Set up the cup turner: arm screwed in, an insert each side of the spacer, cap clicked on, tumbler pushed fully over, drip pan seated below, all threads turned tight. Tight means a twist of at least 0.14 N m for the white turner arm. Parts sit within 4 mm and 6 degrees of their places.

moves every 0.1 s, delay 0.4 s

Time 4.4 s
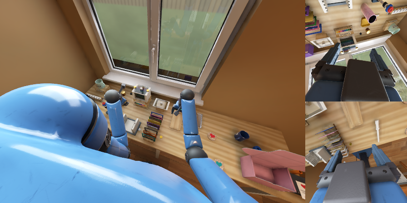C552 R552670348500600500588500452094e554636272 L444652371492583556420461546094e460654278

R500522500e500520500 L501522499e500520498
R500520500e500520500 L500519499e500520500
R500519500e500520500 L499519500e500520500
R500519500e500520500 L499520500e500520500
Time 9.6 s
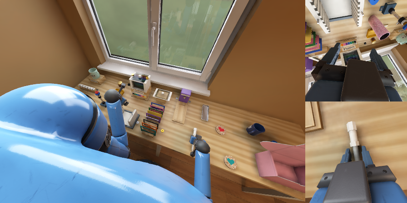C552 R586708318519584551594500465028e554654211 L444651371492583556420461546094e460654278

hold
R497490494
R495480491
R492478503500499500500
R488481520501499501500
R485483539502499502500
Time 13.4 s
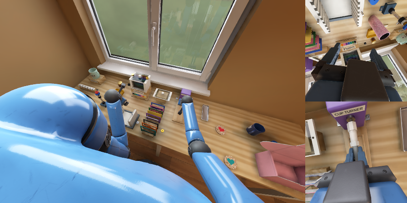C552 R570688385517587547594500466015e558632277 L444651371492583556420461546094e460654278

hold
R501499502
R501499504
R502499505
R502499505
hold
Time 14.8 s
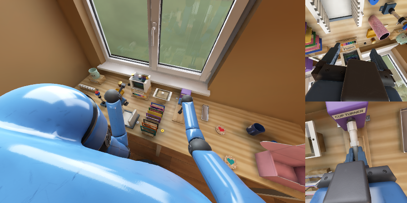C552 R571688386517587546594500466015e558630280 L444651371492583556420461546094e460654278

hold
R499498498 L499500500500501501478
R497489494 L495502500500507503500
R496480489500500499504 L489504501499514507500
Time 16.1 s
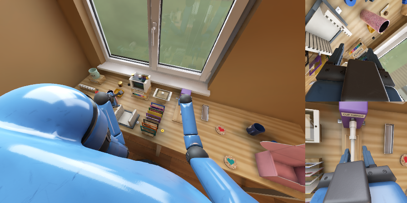C552 R571675379530583547595473488040e555636272 L431657372500582557472446579072e458654279

R506500495489479470500 L478519499504533517500
R505501495488479470500 L479522499505533516500
R505501495488480471500 L480524498506533515500
R505500494488481471500 L481523496507533516500
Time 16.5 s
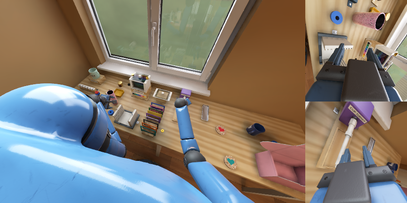C552 R574674376548572550572435524040e552640267 L420663373508582557527443578072e454653281

R504500494487481470500 L482523495508532517500
R503500494486482470500 L483525494510531518500
R503501494486483470500 L484525493511530519500
R502500495486483470500 L487525491511528520500
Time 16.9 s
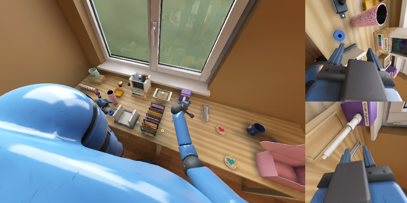C552 R577674374560557557525420554040e551643261 L410673372517580557573451548072e450653282

R502500495485484470500 L491524491511525521500
R503500494484485469500 L494519493509519518500
R503501494484486469500 L497513495506513513500
R502501495484486469500 L499506497503506507500
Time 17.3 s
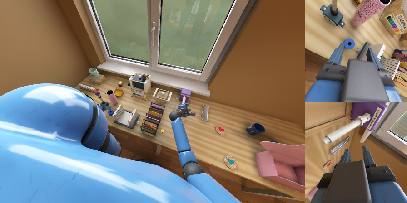C552 R578674371565540564472434569040e551646255 L403684370524578559596471500072e447652282

R501501495484487469500 L500502499
R501501495484488469500
R500502495483489468500
R500502495484490468500
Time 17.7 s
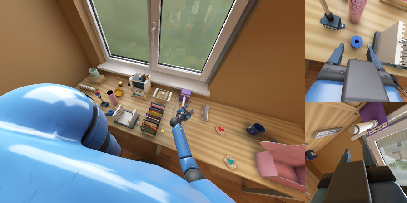C552 R579675369565525572433474569040e552649248 L400692367522575562595498469072e449653280

R500503495484491468500
R500503496484491468500
R500503497484492467500
R498503497484492467500
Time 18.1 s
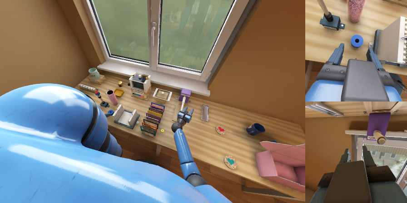C552 R579675367560515578421521557040e553651243 L400693366521575562595500468072e449653279

R497503498484492467500
R496504498484493467500
R494505499485493467500
R492505499486493466500
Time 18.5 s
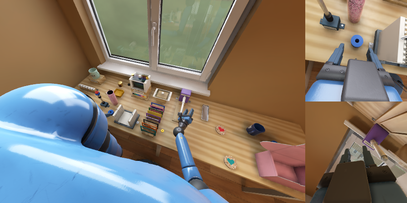C552 R579677365554506584442575532040e554652239 L400693366521575562595500468072e449653279

R491506499486493466500
R490507501486493468500
R488509504488494472500
R483511510493496483500
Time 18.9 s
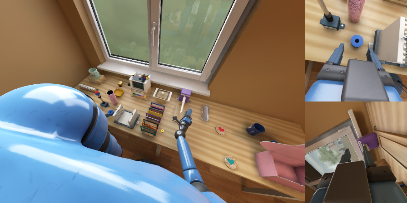C552 R578678364547502588479597509040e555652236 L400693366521575562595500468072e449653279

R480511516498498493500
R483509516
R489506511499500500460
R495503505
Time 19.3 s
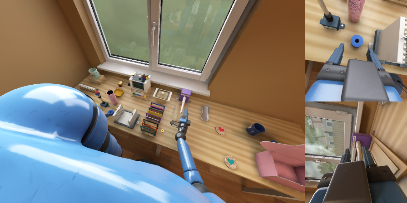C552 R574681365537500593529595488040e555652236 L400693366521575562595500468072e449653279

hold
hold
hold
R500500500
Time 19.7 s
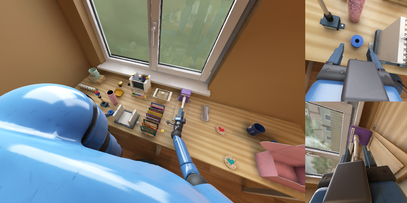C552 R566686371535500594540590485040e553650245 L400693366521575562595500468072e449653279

hold
hold
hold
hold
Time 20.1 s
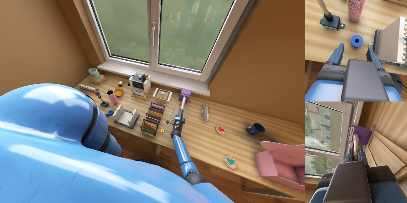C552 R565686371535500594540590485016e553650246 L400693366521575562595500468072e449653280

R500500500508500522500
R500500500517500544500
R500500500519500551500
R500500500519500551500
R500500500519500551500
R500500500519500551500
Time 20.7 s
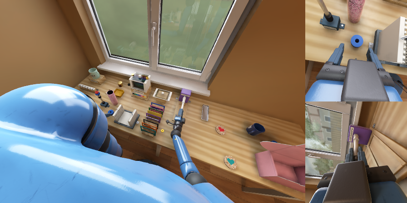C552 R565686371535500594536592487015e553650246 L400693366521575562595500468072e449653279

R500500500519500551500
R500500500519501551500
R500501500519501551500
R500501500519500551500
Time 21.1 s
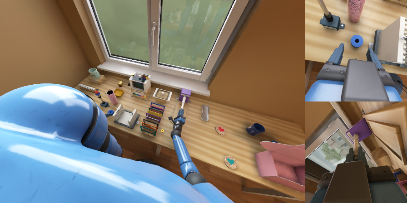C552 R565686371534500594461591514015e553650246 L400693366521575562595500468072e449653279

R499501500519500551500
R499501500519501552500
R499501500519500552500
R499501500519500551500
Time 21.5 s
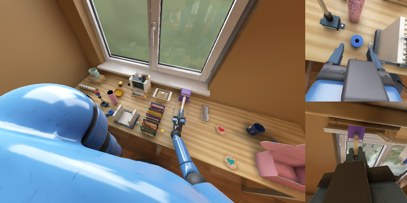C552 R565686371535500594408520534015e553650246 L400693366521575562595500468072e449653279

R499501500519500551500
R499501500519500551500
R499500500519500551500
R499500500519500551515
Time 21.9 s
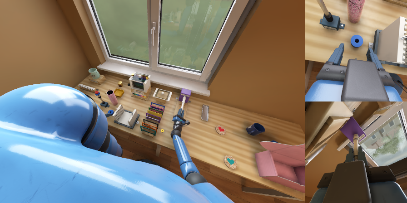C552 R565686372535500594425440528015e553650246 L400693366521575562595500468072e449653279

R499500500519500551500
R499500500517500548500
R499500500511500530500
hold
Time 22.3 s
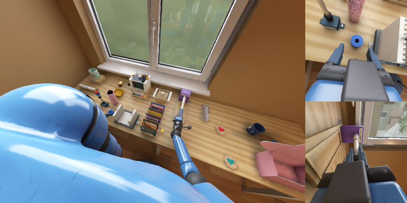C552 R566686372535500594491401503015e553650246 L400693366521575562595500468072e449653279

hold
hold
hold
hold
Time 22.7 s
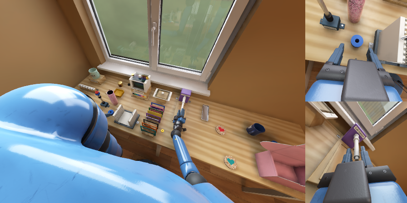C552 R565687371534500594552417481030e553650246 L400693366521575562595500468072e449653279

R500500499492500479500
R500500499484500457500
R500500500481500449500
R500499500481500449500
R500499500481500449500
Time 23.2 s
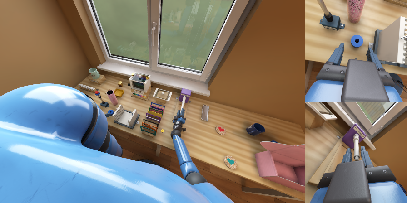C552 R565686371535500594549415482030e553650246 L400693366521575562595500468072e449653279

R500500500481500449500
R500500500481500449500
R500500500481500449500
R500500500481500449500
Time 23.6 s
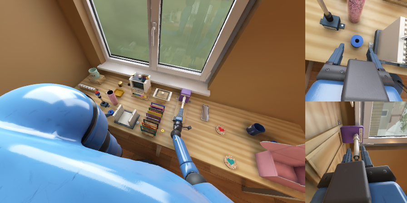C552 R565686371535500594475404510030e553650245 L400693366521575562595500468072e449653279

R500499500481500449500
R500499500481500449500
R500500499481500449500
R500500499481499449500
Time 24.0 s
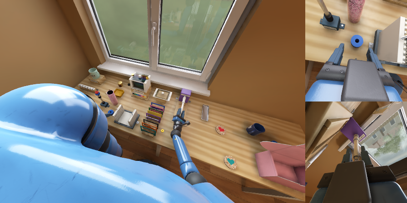C552 R565687371535500594421446530030e553650246 L400693366521575562595500468072e449653279

R500500500481499449500
R500499500481500449500
R500499500481500449470
R500500500481500449500
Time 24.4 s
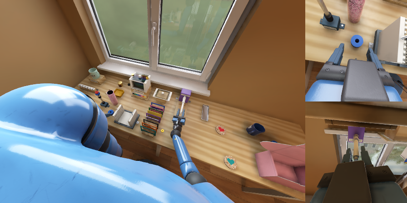C552 R565686371535500594413536533030e553650246 L400693366521575562595500468072e449653279

R500500500481500449500
R499500500481499449500
R500500500484499456500
R500500500497500492500
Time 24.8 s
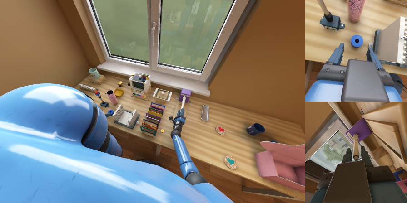C552 R565686371535500594466593512030e553650245 L400693366521575562595500468072e449653279

R500500500511500531500
R501500500518500548500
R500500500519501551500
R500500500519500551500
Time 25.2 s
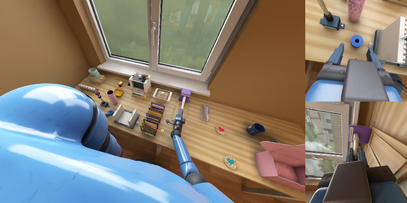C552 R565686371534500594530595489015e553650246 L400693366521575562595500468072e449653279

R501501500519500551500
R500501499519500552500
R500501500519500551500
R500501500518500551500
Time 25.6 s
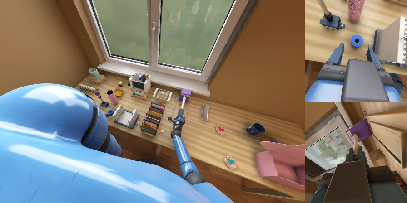C552 R565686372534500594470595511015e553650246 L400693366521575562595500468072e449653279

R500501500519500552500
R500502500519500551500
R499502500518500551500
R499502500518500552500
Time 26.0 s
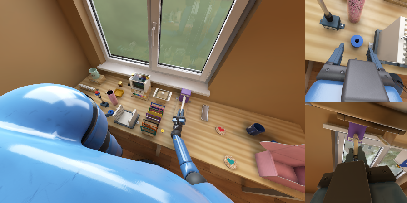C552 R565686372534500594411530533015e553650246 L400693366521575562595500468072e449653280

R499502500519500552500
R498501500518500551500
R498501500518500551500
R498501500519500552500
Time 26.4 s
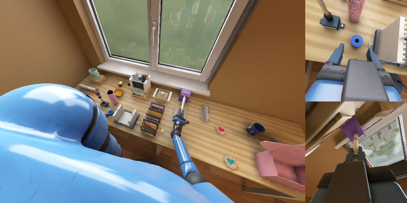C552 R566686372535500594419450530015e553650246 L400693366521575562595500468072e449653280

R498501500519500552515
R498500500519500551500
R498500500517500547500
R498500500511500529500
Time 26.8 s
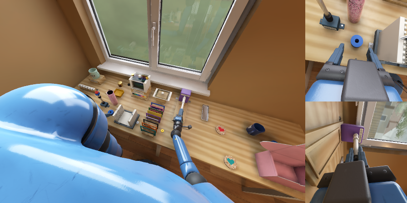C552 R566686371535500594481402507015e553650246 L400693366521575562595500468072e449653279

R499500500504500510500
hold
hold
hold
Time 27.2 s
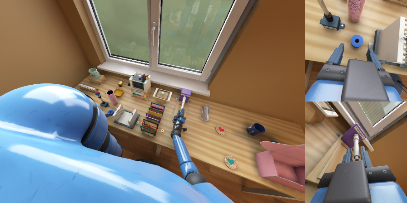C552 R565686371535500594550415482030e553650246 L400693366521575562595500468072e449653279

hold
hold
R500499500492500479500
R500499499484500457500
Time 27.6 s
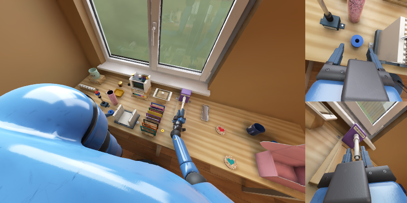C552 R565687371535500594553417481030e553650246 L400693366521575562595500468072e449653279

R500500499481500450500
R500500500481500449500
R500500500481500449500
R500500500481500449500
R500500500480500449500
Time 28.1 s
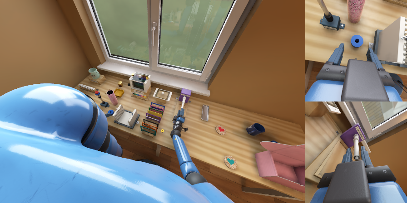C552 R565686371535500594524403491030e553650245 L400693366521575562595500468072e449653279

R500499500480500448500
R500499500481499449500
R500500500481499449500
R500500500481500449500
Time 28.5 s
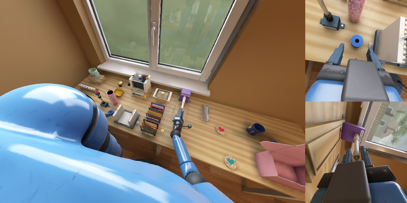C552 R565687371535500594457411516030e553650246 L400693366521575562595500468072e449653279

R500499500481500449500
R500499500481500449500
R500500499481500449500
R500500499481499449500
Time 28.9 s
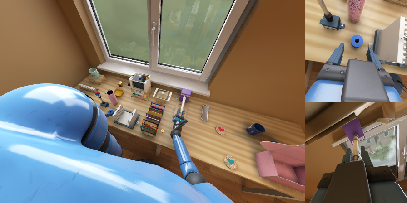C552 R565687371535501594407485534030e553650246 L400693366521575562595500468072e449653279

R500500500481499449470
R500500500481500449500
R500499500481500449500
R500500500481500449500
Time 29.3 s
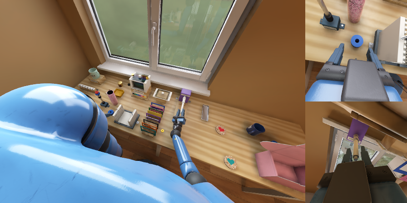C552 R565686371535500594427563527030e553650246 L400693366521575562595500468072e449653279

R500501500483500456500
R500500500497500492500
R500500500511500531500
R500500500517500548500
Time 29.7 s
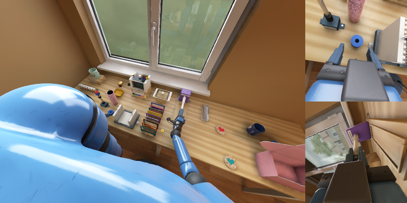C552 R565686371535500594495600502016e553650246 L400693366521575562595500468072e449653279

R500500500519500551500
R500500500519500551500
R500500500519500551500
R500501500519500551500
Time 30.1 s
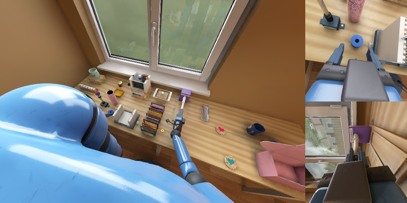C552 R565686371535500594518598494015e553650246 L400693366521575562595500468072e449653279

R500501500519500551500
R500501500519500552500
R500501500519501552500
R499501500519501551500
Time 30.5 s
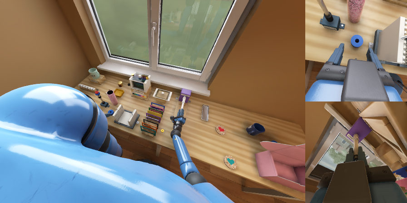C552 R565686371535500594437574523015e553650246 L400693366521575562595500468072e449653279

R499501500519500551500
R499501500519500551500
R499501500519501551500
R499501500519501551500
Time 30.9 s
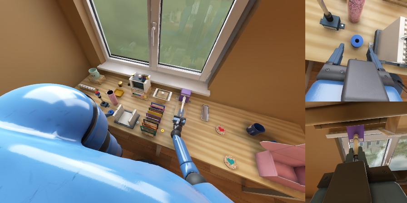C552 R565686372535500594406499535015e553650246 L400693366521575562595500468072e449653280

R499501500519500551500
R499501500519500551500
R498500500519501551515
R498500500519500551500
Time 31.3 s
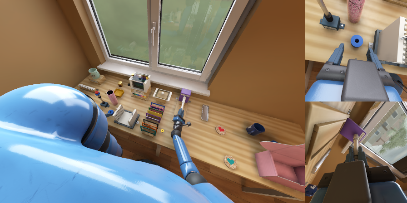C552 R565686372534500594431433526015e553650246 L400693366521575562595500468072e449653280

R498500500517500548500
R498500500510500529500
R499499500504500510500
hold
